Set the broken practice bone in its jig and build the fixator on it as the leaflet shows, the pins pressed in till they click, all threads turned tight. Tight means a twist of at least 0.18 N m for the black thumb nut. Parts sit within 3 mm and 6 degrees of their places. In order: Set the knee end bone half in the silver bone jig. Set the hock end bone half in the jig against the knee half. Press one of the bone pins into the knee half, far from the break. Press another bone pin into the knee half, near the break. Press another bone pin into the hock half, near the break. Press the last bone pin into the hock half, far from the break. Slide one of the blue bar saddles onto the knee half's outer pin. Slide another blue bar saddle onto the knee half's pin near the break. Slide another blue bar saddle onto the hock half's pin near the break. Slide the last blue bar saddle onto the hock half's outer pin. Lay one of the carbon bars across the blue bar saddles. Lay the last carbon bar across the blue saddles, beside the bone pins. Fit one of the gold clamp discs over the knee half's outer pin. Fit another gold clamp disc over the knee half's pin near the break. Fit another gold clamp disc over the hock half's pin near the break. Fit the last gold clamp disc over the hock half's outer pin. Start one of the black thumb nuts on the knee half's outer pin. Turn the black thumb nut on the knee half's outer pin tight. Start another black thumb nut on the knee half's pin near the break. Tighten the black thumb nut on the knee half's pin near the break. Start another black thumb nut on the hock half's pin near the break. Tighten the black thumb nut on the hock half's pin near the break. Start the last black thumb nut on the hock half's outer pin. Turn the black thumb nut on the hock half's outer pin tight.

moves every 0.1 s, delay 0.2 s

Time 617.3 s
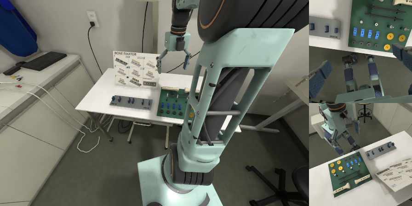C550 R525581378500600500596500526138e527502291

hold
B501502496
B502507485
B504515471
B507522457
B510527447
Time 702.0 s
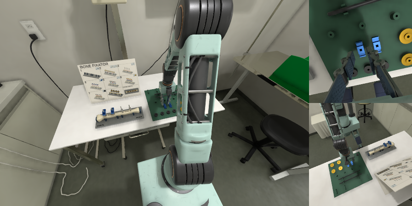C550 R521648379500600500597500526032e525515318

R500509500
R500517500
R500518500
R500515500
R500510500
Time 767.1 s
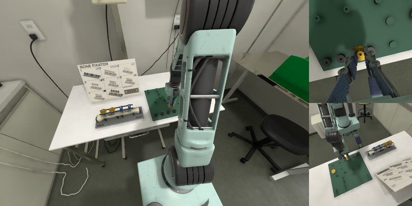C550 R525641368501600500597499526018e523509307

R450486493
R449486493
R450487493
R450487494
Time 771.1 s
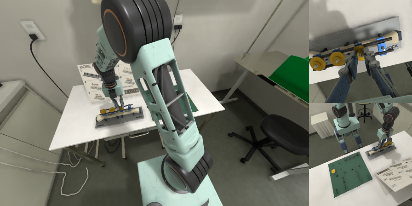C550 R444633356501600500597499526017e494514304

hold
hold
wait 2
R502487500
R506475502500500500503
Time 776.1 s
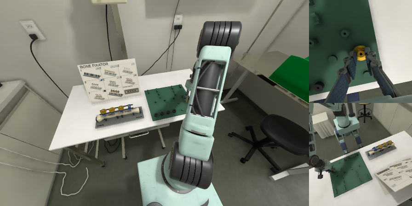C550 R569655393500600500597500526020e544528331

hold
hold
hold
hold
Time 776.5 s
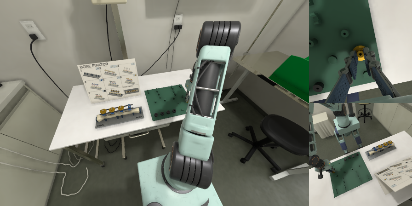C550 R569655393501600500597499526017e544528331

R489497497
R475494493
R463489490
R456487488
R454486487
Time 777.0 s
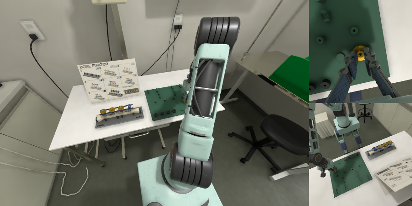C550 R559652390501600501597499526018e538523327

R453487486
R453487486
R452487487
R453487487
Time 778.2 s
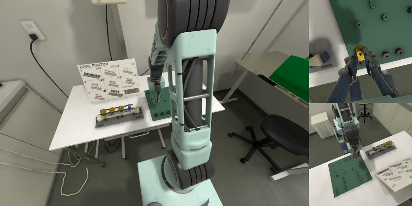C550 R498635372502600500597498526017e514509306

R453486487
R453486487
R453487487
R453488487
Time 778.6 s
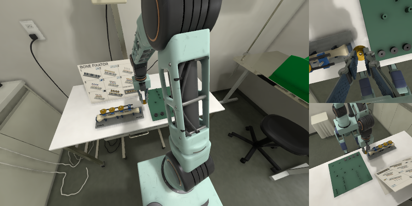C550 R478629366502600500597498526017e508508301

R457489488
R467496491
R479503494
R490506497
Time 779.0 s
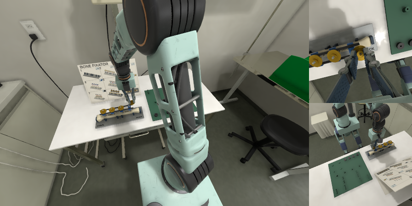C550 R460625361502600500597498526017e503509300

R497505499
R500503500
hold
hold
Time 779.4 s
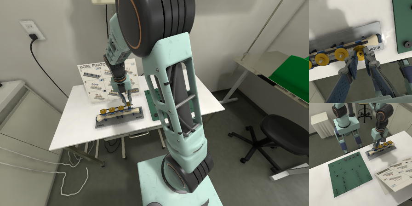C550 R457627360501600500597499526017e501510301

R500501500
R500502500
R501504500
R501505500
R500506500
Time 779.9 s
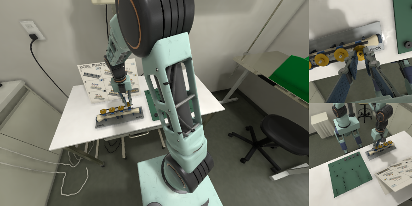C550 R457628360501600500597499526017e501510301

R500506500
R500506500
R500505500
R500505500
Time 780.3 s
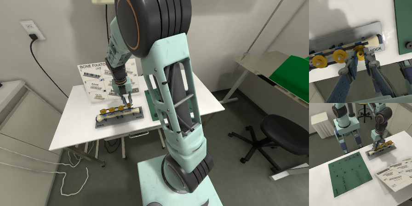C550 R457630360501600500597499526017e500511302

R500506500
R500506500
R500505500
R500503500
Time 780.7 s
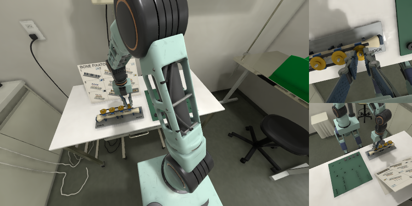C550 R457633360501600500597499526017e499512303

R500500500
hold
hold
hold
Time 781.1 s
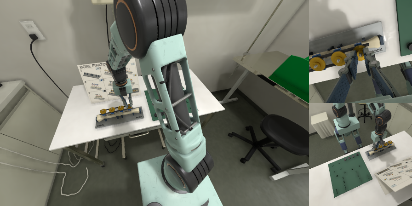C550 R457633360501600500597499526017e499512303

hold
hold
R500500500500500500512
hold
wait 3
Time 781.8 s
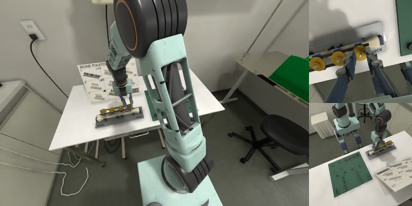C550 R457633360501600500597499526029e499512303

hold
R502486500
R506474499500500500509
R520476498
R536489498
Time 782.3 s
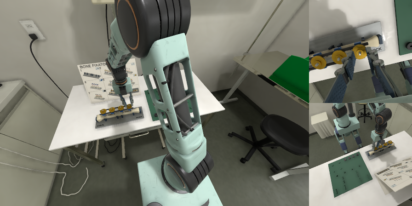C550 R458627360501600500597499526030e502510301

R544507498
R545522497
R545530497
R544530497500500501500
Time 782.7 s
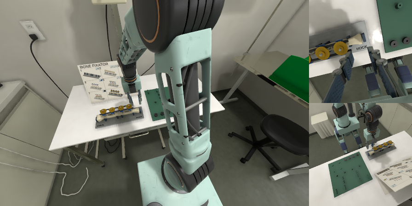C550 R476629359501600500597499526038e509506297

R544530497
R544529497
R536523497
R526517498
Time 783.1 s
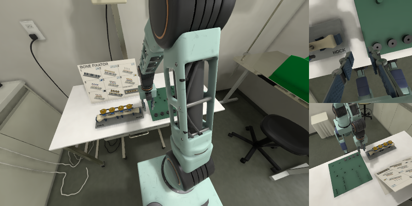C550 R497643357500600500597500526038e513507302

R516511499
R510507499
hold
hold
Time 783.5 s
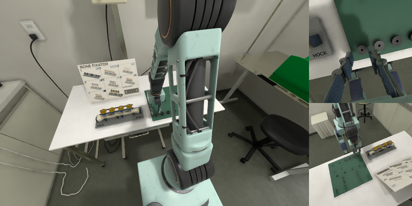C550 R503648357500600500597500526038e515508305

R500500500
hold
R500502500
R500509500
R500516500
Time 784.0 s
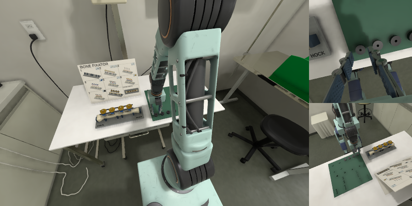C550 R503648357500600500597500526038e515508305

R500518500
R500516500
R500510500
R500506500
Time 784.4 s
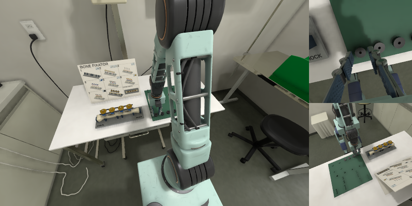C550 R504654357500600500597500526038e514512311

hold
R500501500
R500500500500500500462
hold
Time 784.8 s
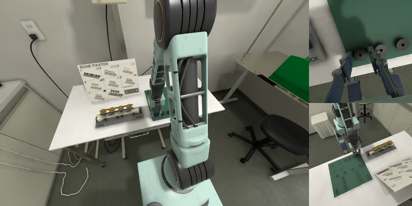C550 R504657357500600500597500526038e513512312

hold
hold
hold
hold
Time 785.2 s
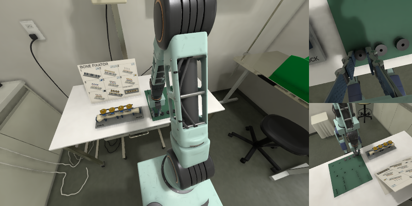C550 R504657357500600500597500526027e513512312

hold
hold
R499486500
R497471500
R490460499
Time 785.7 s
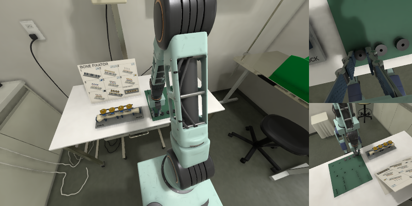C550 R504656357500600500597500526027e514511310

R480457498
R467463498
R457472497
R450482496
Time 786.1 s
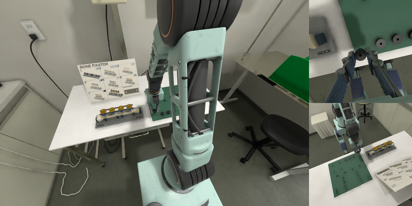C550 R497639356500600501597500526027e515505297

R447487496
R447490496500500500500
R447490496
R447490495
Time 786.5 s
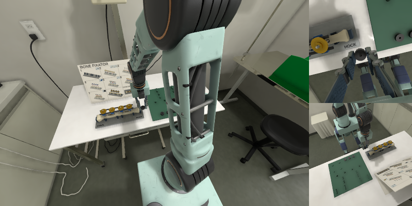C550 R476631355501600500597499526027e508506296

R448490495
R447490495
R448490496
R448490496
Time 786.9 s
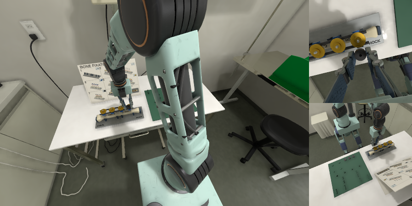C550 R453626352501600500597499526027e500509298

R447490495
R448492495
R451495496
R464505497
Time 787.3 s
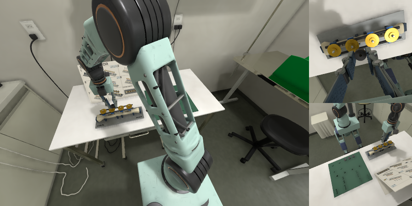C550 R430622350501600500597499526027e489515301

R481515499
R493515500
R498509500
R500504499
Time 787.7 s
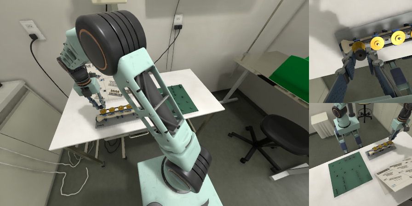C550 R416626349501600500597499526027e482520303

hold
hold
hold
R500501501
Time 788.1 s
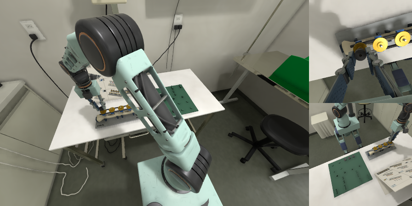C550 R416627349501600500597499526027e481520303

R500503501
R500505501
R500506500
R501506500
R500505500
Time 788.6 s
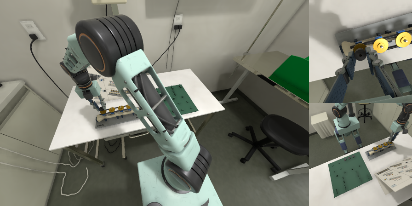C550 R416629349501600500597499526027e481521304

R500504500
hold
R500500500
hold
hold
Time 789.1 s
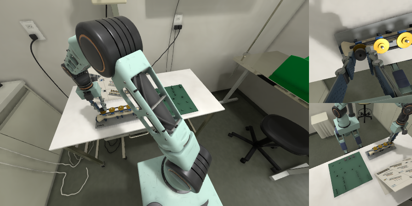C550 R416630349501600500597499526027e480521304

hold
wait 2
R500501500500522500500
R500501500500545500500
R500501500500554500500
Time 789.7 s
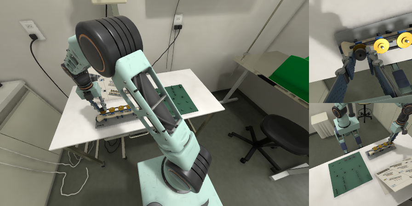C550 R416630349501600500598499522027e480521303

R500501500501554500500
R500501500501555500500
R500501500500555500500
R500501500500555500500
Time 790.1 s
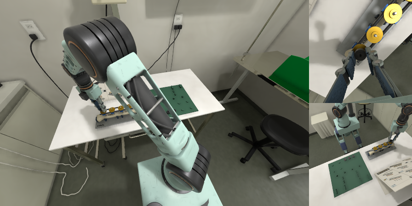C550 R416630349501600500584499445027e476522299

R500501500501555500500
R500501500501555500500
R500501500501555500500
R500501500501554500500
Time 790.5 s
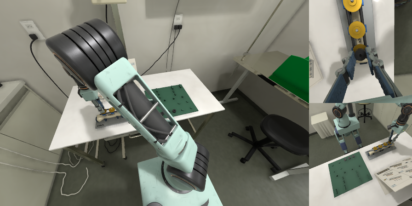C550 R416630349500600500516499401027e473522294

R501501500501551500500
R501501501501532500500
R500501501500513500510
R500501501500503500509
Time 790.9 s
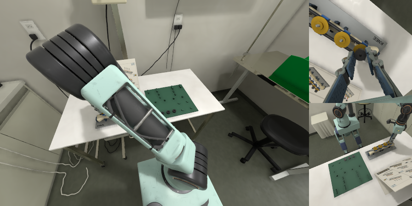C550 R416630349500600500444500417027e470523290

hold
hold
hold
hold
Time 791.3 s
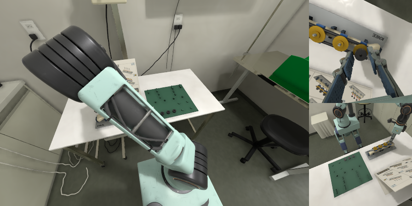C550 R416630349500600500440500420036e469524290

R500500500500479499500
R500500500500457499500
R500499500499449500500
R500499499499448500500
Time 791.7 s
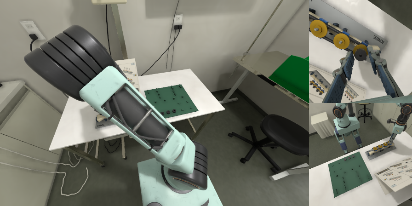C550 R416630349501600500467500406036e471523292

R500500500499448500500
R500501500499448500500
R500500500499448500500
R500500499499449500500
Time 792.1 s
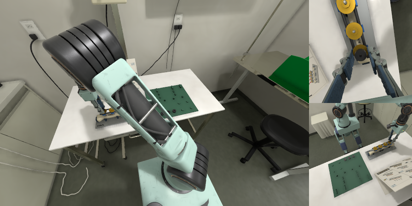C550 R417630349501600500544499410036e474522296

R499500500499449500500
R499500500500449500500
R500500500500449500500
R500499500499448500500
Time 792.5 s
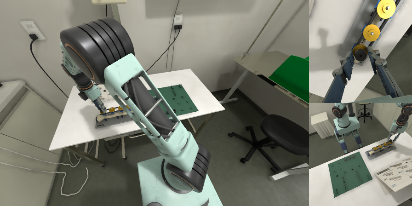C550 R416630349501600500594499466036e478522301

R500500500499449500500
R500500500499448500500
R500500500499447500500
R500500500500448500500
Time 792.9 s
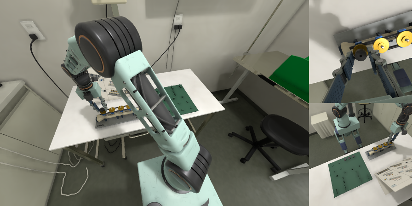C550 R416630349501600500591499542036e481522305

R500500500500448500500
R500500500500449500500
R500501500499448500500
R500501500499448500500
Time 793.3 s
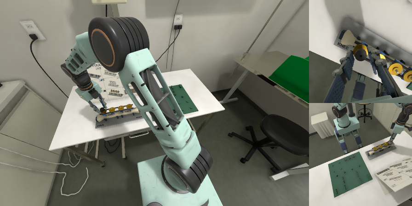C550 R416630349501600501534499594036e485522310

R500500500500449500500
R500500499500448500500
R500500499500448500500
R500500500499448500500
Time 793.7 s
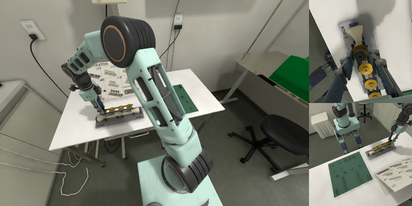C550 R416630349500600500458500591036e488523314

R500500500499448499500
R500500500500449500500
R500500500500449500500
R500500500500449500500
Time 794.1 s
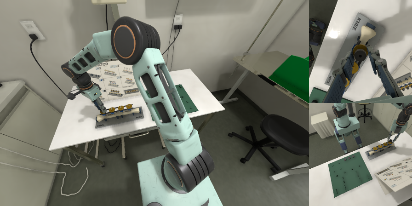C550 R417630349501600500406501535036e491525320

R499501500500449500500
R500500499499448500500
R500500500499448500500
R500500501500452500489
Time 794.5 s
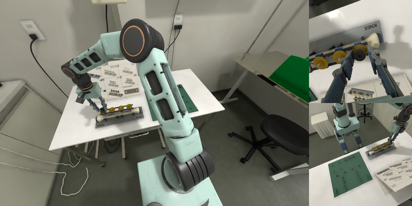C550 R416630349501600500409501459036e494529325

R500500500500469500500
hold
R500500500500498500500
hold
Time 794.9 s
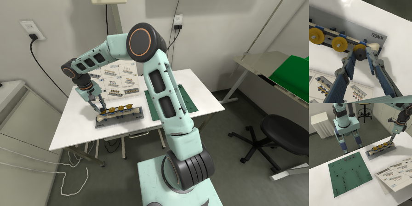C550 R416630349501600500437500422028e496531328

hold
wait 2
R500500500500522500500
R500500500500544500500
R500500500500551500500
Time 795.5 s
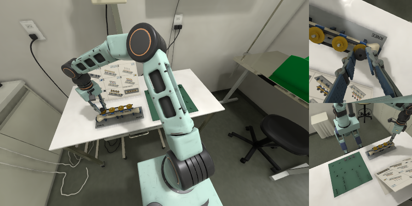C550 R416630349501600500434500424028e496530327

R500500500500551500500
R501500500501552500500
R501500500501552500500
R501500500500552500500
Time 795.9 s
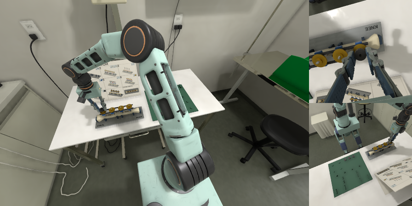C550 R416630349500600500400500490028e493526322

R500500500500551499500
R500501500500552499500
R500501500500552500500
R501501500501551500500
